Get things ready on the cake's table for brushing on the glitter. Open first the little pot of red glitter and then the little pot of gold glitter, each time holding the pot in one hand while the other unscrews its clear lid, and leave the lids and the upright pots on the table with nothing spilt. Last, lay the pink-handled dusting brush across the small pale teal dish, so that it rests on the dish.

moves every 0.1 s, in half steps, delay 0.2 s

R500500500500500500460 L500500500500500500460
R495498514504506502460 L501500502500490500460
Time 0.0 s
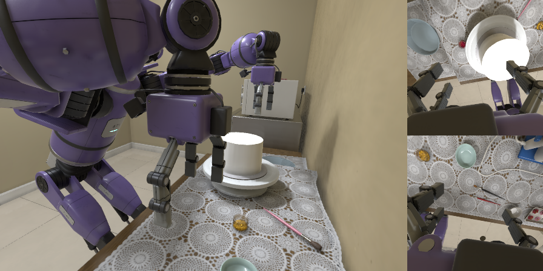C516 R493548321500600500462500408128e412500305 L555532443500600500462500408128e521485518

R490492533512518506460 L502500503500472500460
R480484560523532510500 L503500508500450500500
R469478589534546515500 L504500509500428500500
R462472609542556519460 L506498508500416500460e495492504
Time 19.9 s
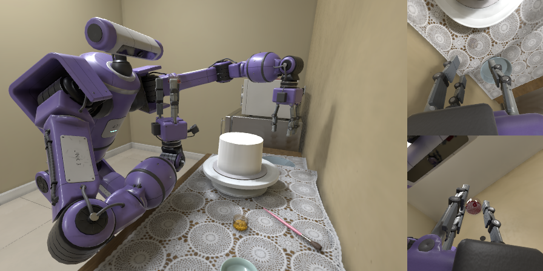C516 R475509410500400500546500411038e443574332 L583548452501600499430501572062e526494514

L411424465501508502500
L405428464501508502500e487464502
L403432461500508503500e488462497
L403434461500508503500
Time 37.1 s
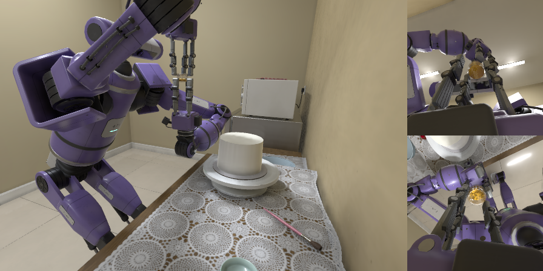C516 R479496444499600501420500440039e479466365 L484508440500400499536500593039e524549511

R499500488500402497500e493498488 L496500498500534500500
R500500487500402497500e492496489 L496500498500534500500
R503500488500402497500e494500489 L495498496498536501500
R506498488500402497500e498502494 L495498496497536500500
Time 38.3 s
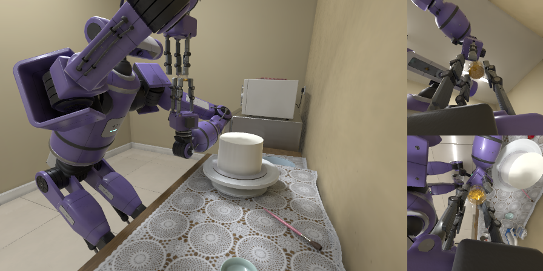C516 R479495438499600500584500446039e477467361 L483508438501400501587501549039e524550509

hold
hold
hold
hold
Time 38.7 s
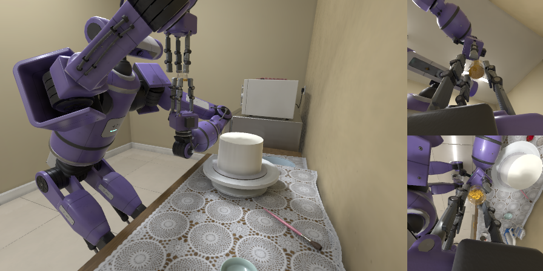C516 R479493438499600500584500446039e477466361 L483508438501400500587501549039e524550509

R502478493500498500500
R507458482499500498500
R520464450499508498500e476490468
R533482412500514500500e458498431
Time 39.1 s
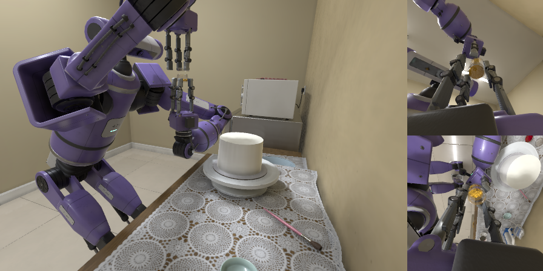C516 R480490437500600500585500447039e477466361 L483508438500400500587500549039e524550509

R542502390500516500500e449510413
R542520387500518500500e449518416
R537544397497520500500e457534420
R531568406497520500500e463548425
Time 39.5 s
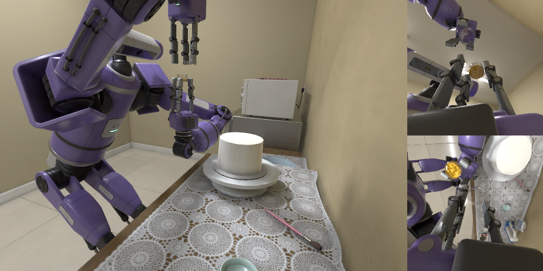C516 R487488417500600500579500438039e468466349 L483508438500400500587500549039e524550509

R525586418499520498500e465556431
R520598430500518500500e467562437 L502500499
R516602435500518500500e465560444
R514604436500518500500e461556449
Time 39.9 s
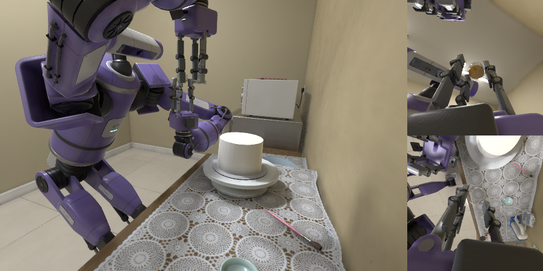C516 R494504397500600500568500427039e459476331 L483508438500400500587500549039e524550509

R514604436500518500500e459556453
R516604438499516498500e460550460
R516604438499516498500e457548463
R514604439500518500500e459544469
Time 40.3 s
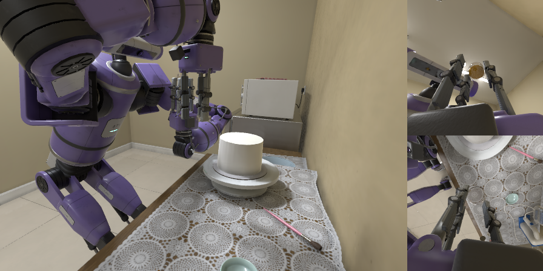C516 R497528383500600500557500418039e451489319 L483508438500400500587500549039e524550509

R514608446500520500500e466542475
R516612455499518498500
R515616471499512498500
R518618487499508498500
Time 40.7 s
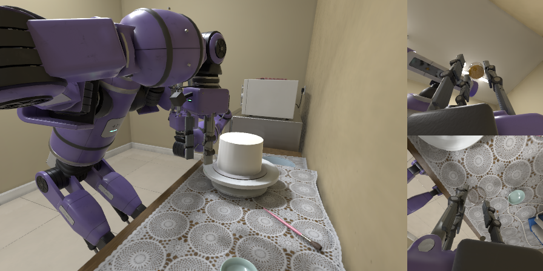C516 R501552370500600500545500411039e442499312 L483508438500400500587500549039e524550509

R516618505
R515612519500502500500e526548508
R513590520
R509566516500502497500
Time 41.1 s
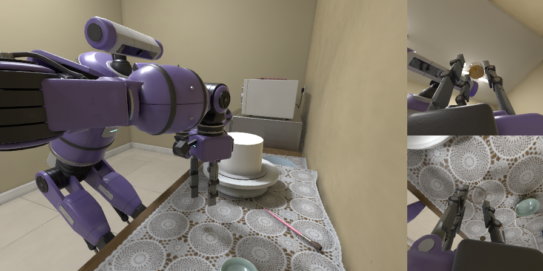C516 R504579369499600499541500409039e443512311 L483508438500400500587500549039e524550509

R504548509
R501532504500500500523
R501516502
hold
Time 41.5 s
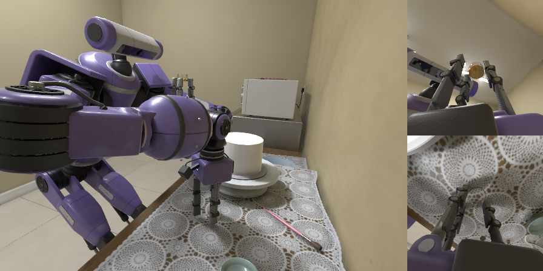C516 R506592371500600499540500408039e446519312 L483508438500400500587500549039e524550509

hold
hold
hold
hold
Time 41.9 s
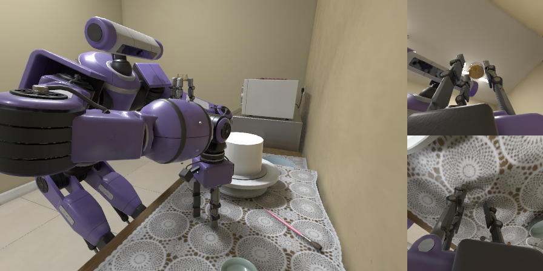C516 R506594371499600499540500408051e447520313 L483508438500400500587500549039e524550509

hold
hold
hold
R496478495
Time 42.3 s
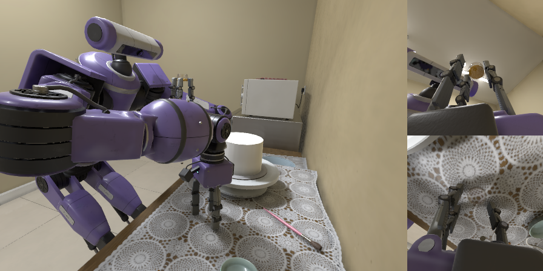C516 R506594371499600499540500408062e447520313 L483508438500400500587500549039e524550509

R494452492
R493422488502500499500
R488402487
R485388494e482442496
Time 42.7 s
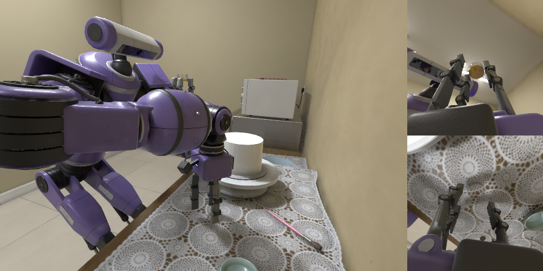C516 R505586370500600500540500408062e446518312 L483508438500400500587500549039e524550509

R484382505500502500500e487440500
R483382521e500448507 Le500500500
R482386536500502500500e514450515
R483392551
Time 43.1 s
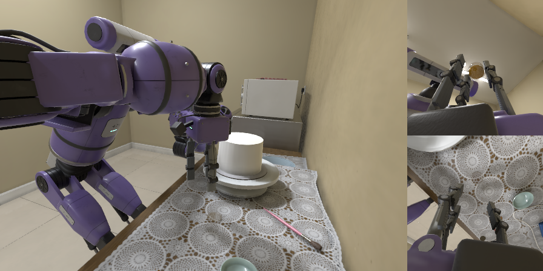C516 R502561370501600500539500408062e441506311 L483508438500400500587500549039e524550509

R483396561500502503500
R482398566500504503500
R481400567e542444539
R479402569500502500500
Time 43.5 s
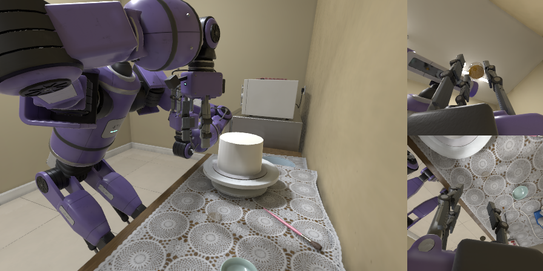C516 R498540379501600500538500407062e446495315 L483508438500400500587500549039e525551509

R480402570e533428550
R482402569501502502500e523420553
R482400569501504502500e522426556
R480402570e526436561
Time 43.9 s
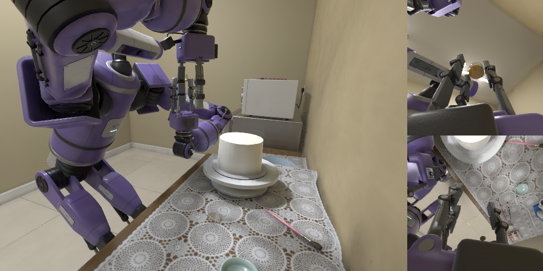C516 R493515396501600500536499407062e454482324 L483508438500400500587500549039e524550509

R479406571500502500500e522436566
R473416581500504500500e520438570
R469432591e521442577
R463458603500502500500e529458581
